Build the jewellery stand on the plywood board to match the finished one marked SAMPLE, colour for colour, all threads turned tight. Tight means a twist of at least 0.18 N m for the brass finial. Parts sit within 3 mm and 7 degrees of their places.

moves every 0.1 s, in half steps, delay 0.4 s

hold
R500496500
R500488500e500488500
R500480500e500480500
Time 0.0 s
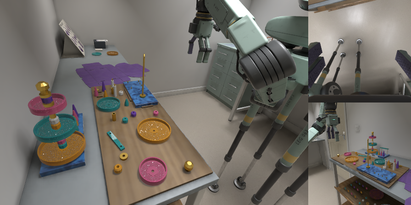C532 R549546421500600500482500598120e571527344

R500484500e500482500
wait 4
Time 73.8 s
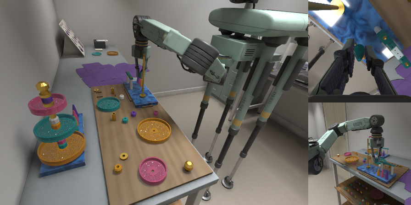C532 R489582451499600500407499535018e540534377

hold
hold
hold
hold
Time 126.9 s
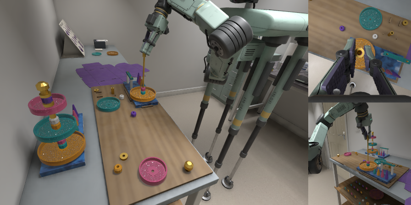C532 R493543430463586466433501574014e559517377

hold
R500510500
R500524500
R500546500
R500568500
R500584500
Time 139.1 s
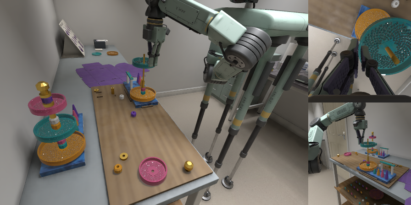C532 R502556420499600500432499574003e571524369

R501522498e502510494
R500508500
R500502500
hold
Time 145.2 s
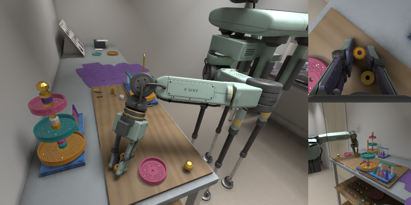C532 R481602324475587457413500549023e586553356

R501482509
R503464527
R507446551500502500500
R509434574500508500500
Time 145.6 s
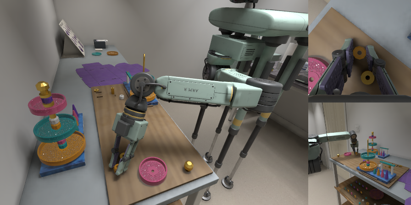C532 R481602324475587457413500549023e586553356

R511432587501512498500e514468509
R510436593501518498500
R510436600501520498500
R511436602501524498500
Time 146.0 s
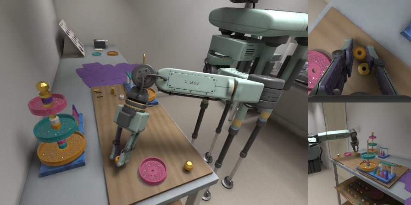C532 R481595329475586456413499550023e587549357

R511438604501526498500
R512442600503528499500
R511440602502528501500
R511442602502528501500
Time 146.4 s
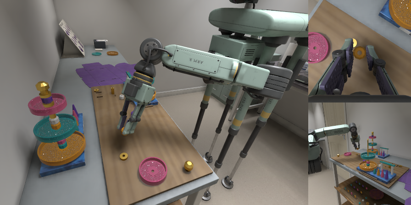C532 R484582348470586459419500559023e590542359

R512442607501530498500
R510444606501528498500e470496500
R509442608502528501500e456506497
R510446606502526501500e454496502
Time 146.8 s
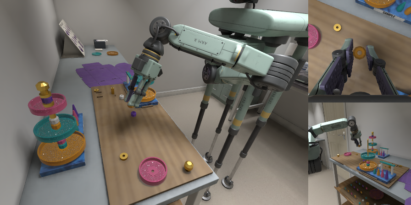C532 R486569369463586466432500573023e592536361

R513446605501524498500
R512444607501520498500
R512446607503516499500
R511450602502512501500
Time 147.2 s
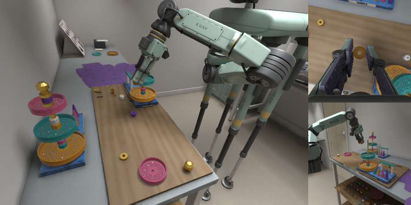C532 R489557390457586473447500585023e588534362

R511452598e446460531
R509462580e439474527
R505476557e454482521
R502488529
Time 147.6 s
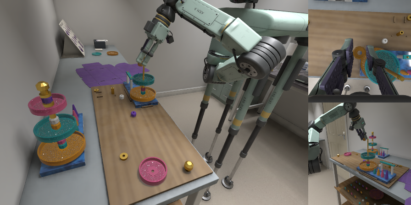C532 R491546412454587480460500592023e580527366

R501494513
hold
hold
hold
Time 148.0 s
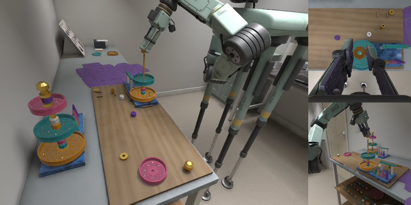C532 R493538428453586481462500593023e570520371

hold
R500502500
R502508501
R504512501
R503512499
R500512500
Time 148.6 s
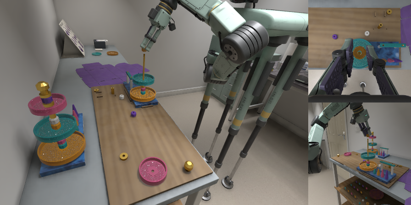C532 R493538430453586481462500593023e569519372

R500512500
R500512500
R500512500
R498512499
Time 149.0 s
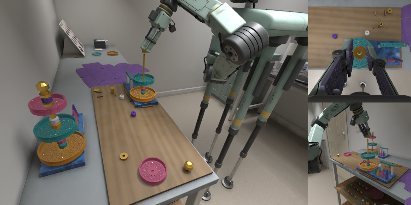C532 R494539430453586482462499593023e569520372

R498510499
R501508498
R503504499
hold
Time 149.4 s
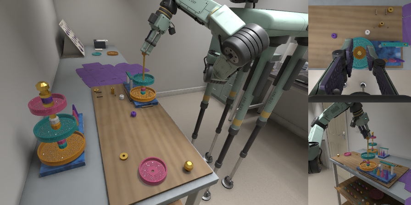C532 R494542430453586481462500593023e569521371

R503500503
R501500503
R499500502
R499502502
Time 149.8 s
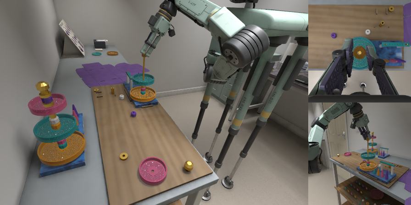C532 R494544430453586481462500593023e569522370

R500504500
R500504500
hold
R500502500
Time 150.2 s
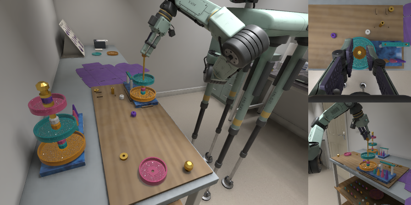C532 R494544430453586481462500593023e569522371

hold
R500502500
R500512500
R500528500
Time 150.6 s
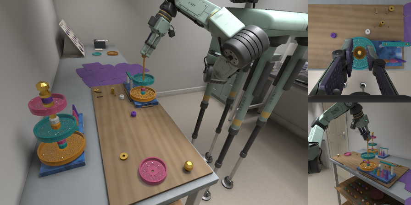C532 R494544430453586481462500593023e569522370

R500552500
R500570500
R502582501
R502582501
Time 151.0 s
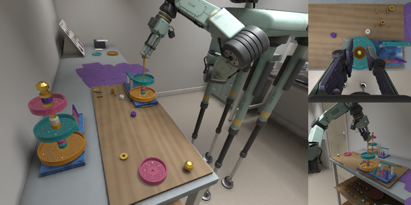C532 R494546430453586481462500593023e569522370

R502574501e487540483
R500560500e475550482
R500540500e477540487
R500524500e489520494
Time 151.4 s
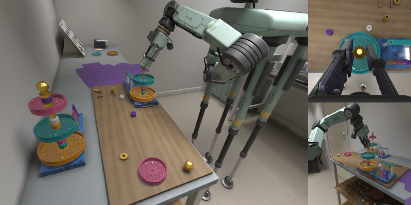C532 R494561430453586481462500593023e569527367

hold
hold
R500500500
hold
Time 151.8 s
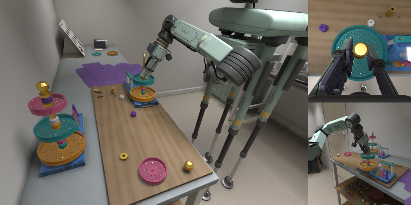C532 R494572430453586482462499593023e566535364

R500500500500500500517
hold
hold
hold
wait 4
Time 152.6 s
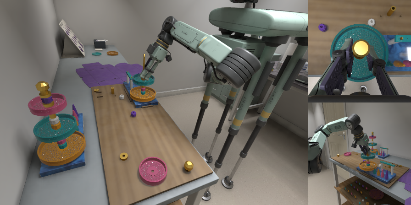C532 R494572430453586481462500593023e566536364

hold
R500490500
R498476499
R487458495502500494500
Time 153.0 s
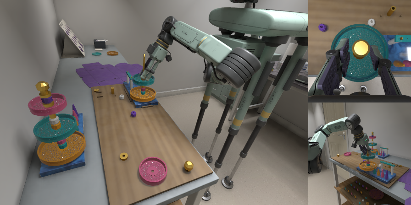C532 R494572430453586481462500593040e566536364

R472450490505500487500
R449456483508500477500
R427472479511500470500
R414496483512500466500
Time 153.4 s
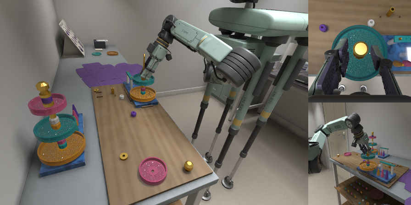C532 R494570430453586482462499593040e566535364

R417518493512500466500
R427544503512500468500
R436568511514500469500
R457590514512500474500
